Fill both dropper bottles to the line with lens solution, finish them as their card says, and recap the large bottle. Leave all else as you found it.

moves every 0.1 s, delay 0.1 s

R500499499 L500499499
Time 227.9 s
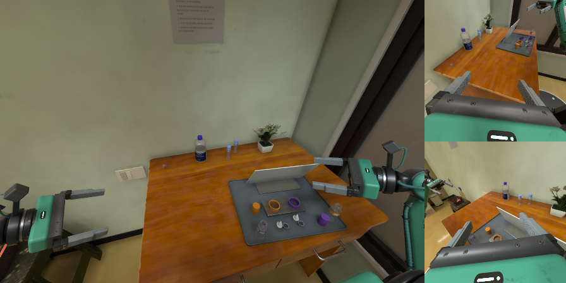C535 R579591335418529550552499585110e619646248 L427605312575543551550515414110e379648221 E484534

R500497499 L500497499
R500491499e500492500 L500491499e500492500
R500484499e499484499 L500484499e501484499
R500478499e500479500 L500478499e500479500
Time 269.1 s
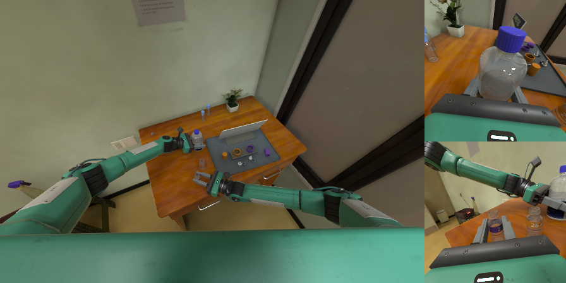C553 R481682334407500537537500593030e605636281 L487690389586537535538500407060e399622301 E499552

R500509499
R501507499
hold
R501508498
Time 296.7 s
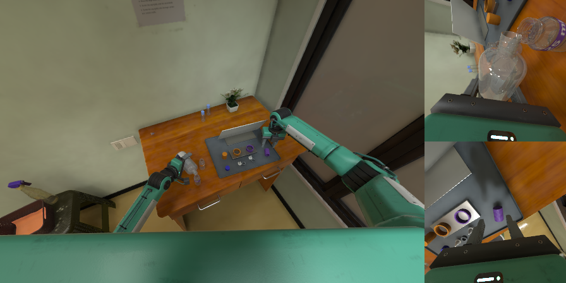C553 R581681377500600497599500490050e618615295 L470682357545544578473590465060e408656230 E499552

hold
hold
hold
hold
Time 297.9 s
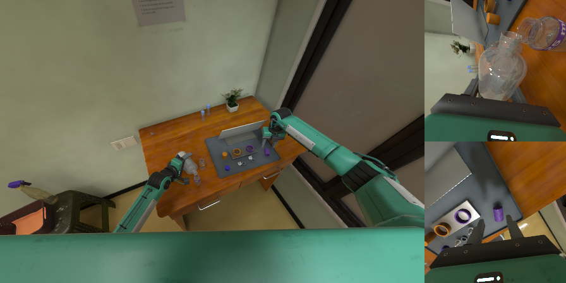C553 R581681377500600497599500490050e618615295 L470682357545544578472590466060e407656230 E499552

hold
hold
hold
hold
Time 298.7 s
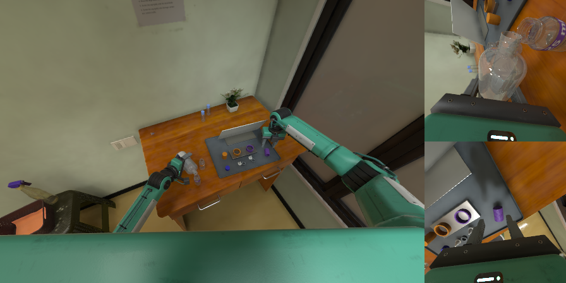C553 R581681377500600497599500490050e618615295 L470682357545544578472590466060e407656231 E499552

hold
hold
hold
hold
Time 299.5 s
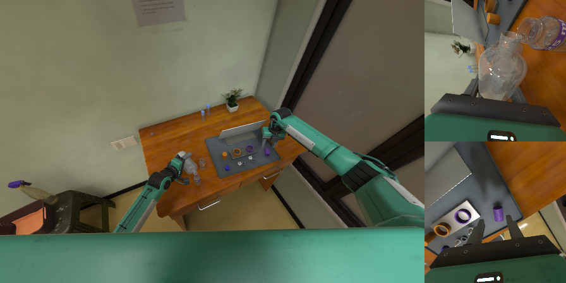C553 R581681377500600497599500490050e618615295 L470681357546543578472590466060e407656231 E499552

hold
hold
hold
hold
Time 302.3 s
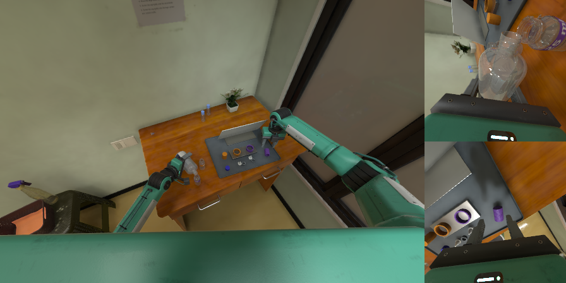C552 R581681377500600497599500490050e618615295 L470681357545543578472590467060e408656230 E499552

hold
hold
hold
hold
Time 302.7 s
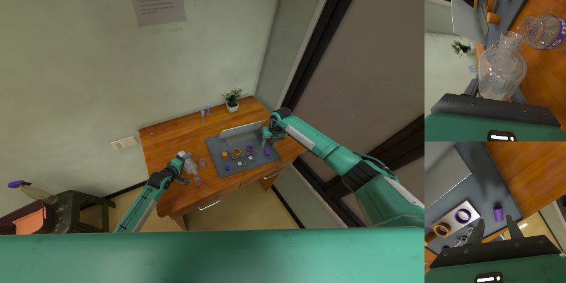C552 R581681377500600497599500490050e618615295 L470681357545543578472590467060e407656230 E499552

hold
hold
hold
hold
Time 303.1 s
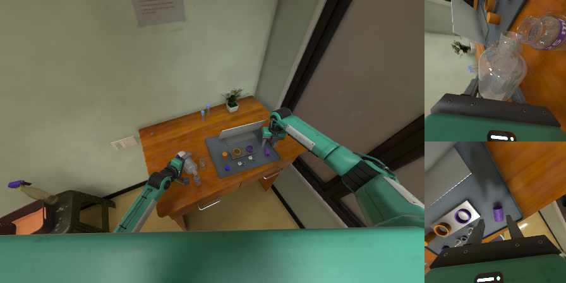C552 R581681377500600497599500490050e618615295 L470681357545543578472590467060e407656230 E499552

hold
hold
hold
hold
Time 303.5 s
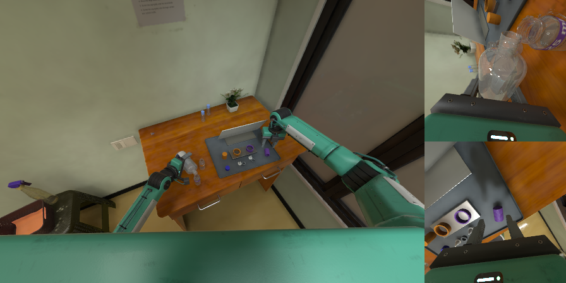C552 R581681377500600497599500490050e618615295 L470681357545543578472590467060e407656230 E499552

L499501499
hold
hold
hold
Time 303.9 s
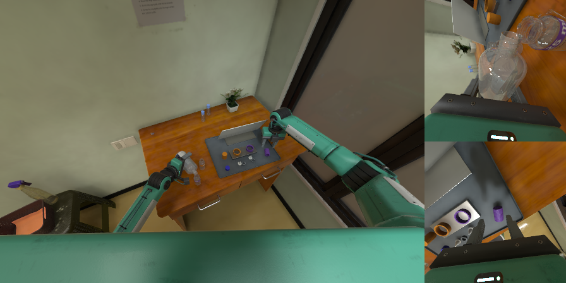C552 R581681377500600497599500490050e618615295 L470681357545543578472590467060e408656230 E499552

hold
hold
L499503499499501500500
L500505498497501498500
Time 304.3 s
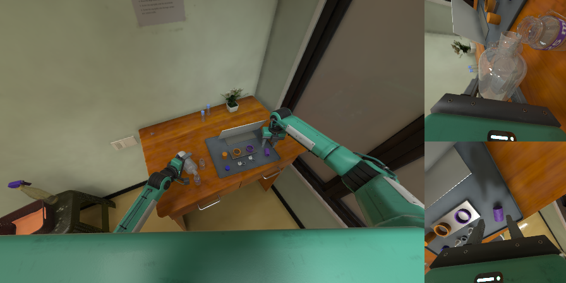C552 R581681377500600497599500490050e618615295 L470681357545543578472590466060e407656231 E499552

L500506498496500496500
L500506498495500495500
L500505498494500496500
L500502498494500496500
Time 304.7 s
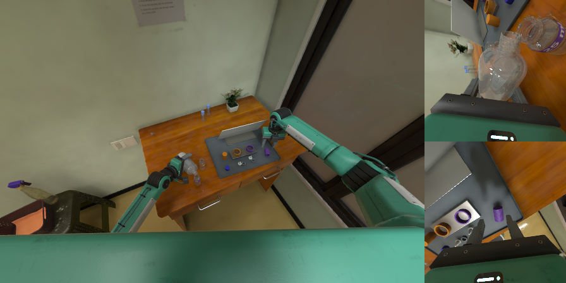C553 R581681377500600497599500490050e618615295 L471684356548546575478589460060e405655232 E499552

L501497498495500496500
L501495498497500497500
L500495499498500498500
hold
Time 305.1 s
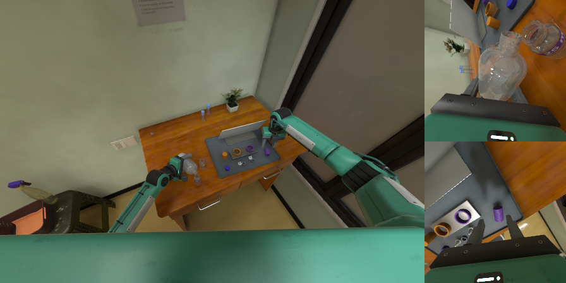C553 R581681377500600497599500490050e618615294 L471684356551549571482586453060e404655234 E499552

hold
hold
hold
hold
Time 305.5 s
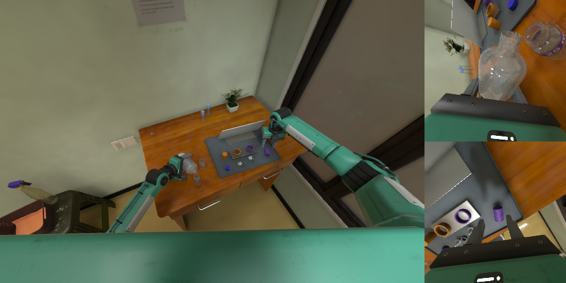C553 R581681377500600497599500490050e618615294 L471684356551549570483586452060e404655234 E499552

hold
hold
hold
hold
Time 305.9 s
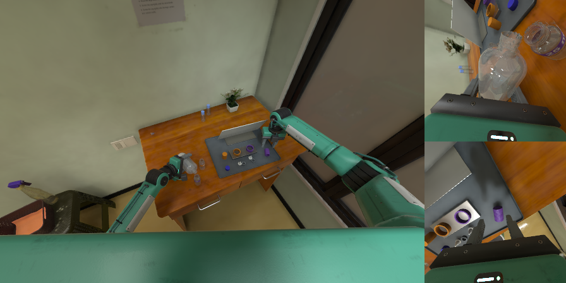C553 R581681377500600497599500490050e618615294 L471684356551549570483586452060e404655234 E499552

R502505499500502500500 L500496499
R505512500500503500500 L499492500
R506517500500503500500 L499490505500497500500
R506518500500503500500 L498489510500494499500
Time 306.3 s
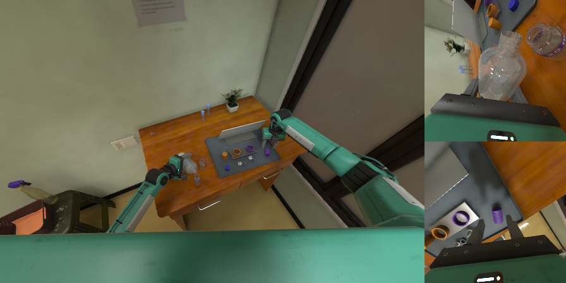C553 R583685377500600497599500487050e617616294 L471682356551549571483586452060e406655234 E499552

R503517499 L498490511500492499500
R500515498 L498492512500491500500
R499513498 L498495512500492500500
R500511499 L498498513500492499500
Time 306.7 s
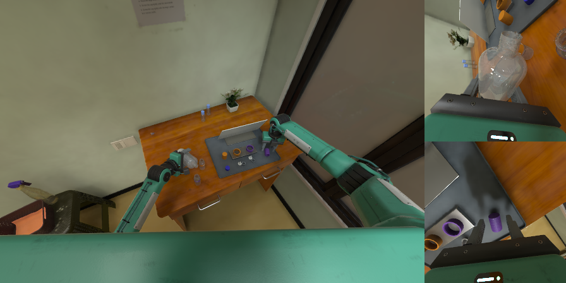C553 R584692377500600497599500485050e615618294 L470679361543549576489586450060e415658234 E499552

R500508499 L498503512499491499500
R500504499500500500495 L498507510499491500500
R499501499 L498509510500492500500
R499499499500500500495 L498509510500493500500
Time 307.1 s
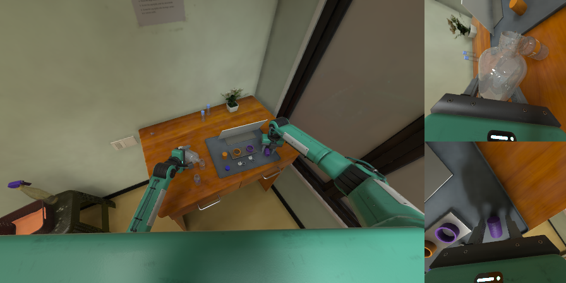C553 R584696377500600497599500485045e614619294 L469680367534550580496586449060e427660235 E499552

L498508508500493500500
R499498499500500500495 L498506505500495500500
L499503502501497501500
R499499499501500500495
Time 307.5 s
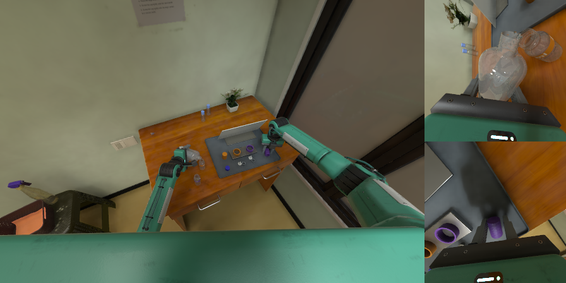C553 R584697377500600496599500485035e614619294 L469684371526549583501586449060e436660235 E499552

L499499499501500501500
R500499499500500500495
L499499499
R499498499500500500495
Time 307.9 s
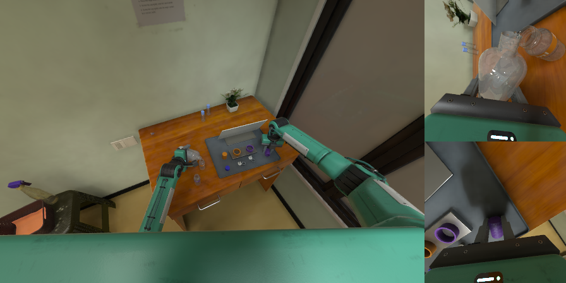C553 R584697377499600497599500485027e614619294 L468685372524549584500586450060e437660235 E499552

hold
hold
hold
hold
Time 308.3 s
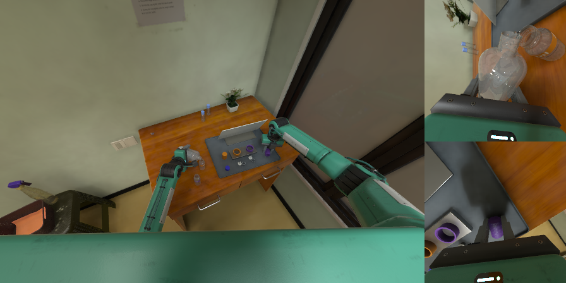C553 R584696377499600497599500485027e614619294 L468685372524549584500586450060e437660235 E499552

hold
hold
hold
hold
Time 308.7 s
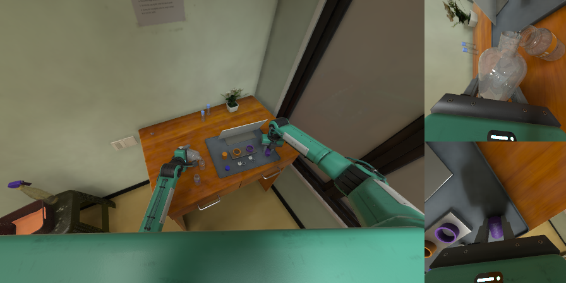C553 R584696377499600497599500485027e614619294 L468685372524549584500586450060e437660235 E499552

hold
L498497502502500503500
L497495504503500506500
L497495503504500507500
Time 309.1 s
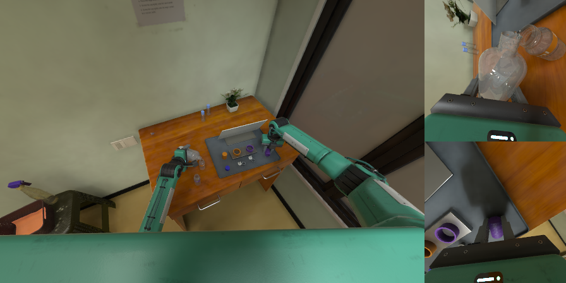C553 R584696377499600497599500485027e614619294 L468684372523548585497587451060e438660236 E499552

L497496501504500507500
L498497499504500506500
L498497499503500505500
L498497499503500504500
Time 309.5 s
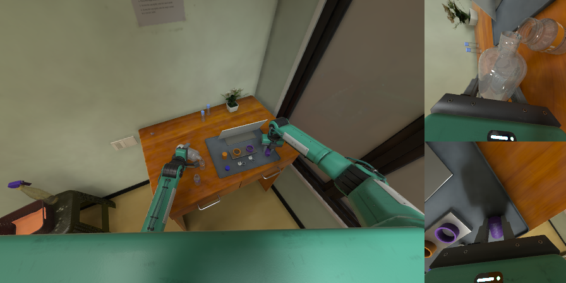C553 R584697377499600497599500485027e614619294 L467683373519545587489589456060e440660235 E499552

L499498499503500504500
L499498499502500504500
L499499499502500503500
hold
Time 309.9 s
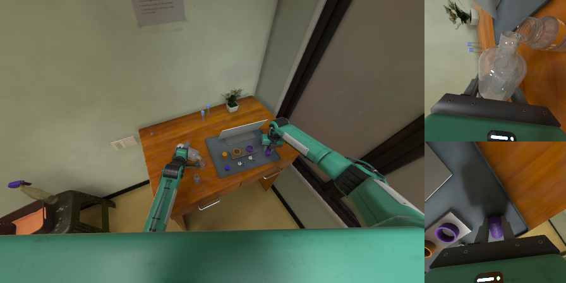C553 R584697377499600497599500485027e614619294 L467682373516543589485590459060e441660234 E499552

L499500499501500502500
hold
hold
hold
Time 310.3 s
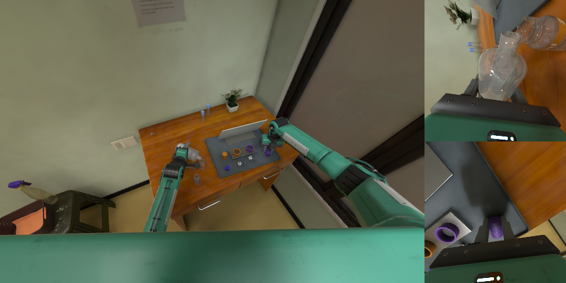C553 R584697377499600497599500485027e614619294 L467681373516543589485590459060e441660234 E499552

hold
hold
hold
hold
